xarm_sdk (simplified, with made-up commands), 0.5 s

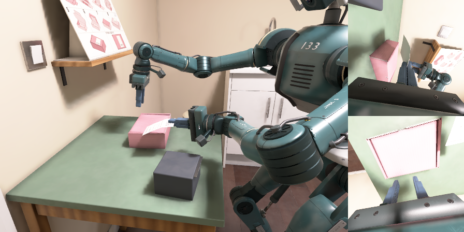R 610 -240 929, 13 -2 -99, 19 98 0, 37. L 489 -57 908, 85 -51 -11, 10 -6 99, 0. Base. Camera 541 651 1217, -7 -92 -37, -100 9 -2
right.set_servo_cartesian([610.0, -239.8, 928.5, 179.8, 7.8, 169.2])
right.set_gripper_position(287)
left.set_servo_cartesian([489.2, -56.6, 908.3, 96.4, 0.1, 59.0])
left.set_gripper_position(1)
base.move(0.0, 0.0, 0.0)

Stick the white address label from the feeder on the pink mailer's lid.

right.set_servo_cartesian([610.1, -240.0, 928.7, 179.8, 8.2, 168.9])
left.set_servo_cartesian([510.9, -190.4, 900.1, 96.5, 0.2, 59.7])
left.set_gripper_position(0)
base.move(-0.1, 0.0, 0.0)
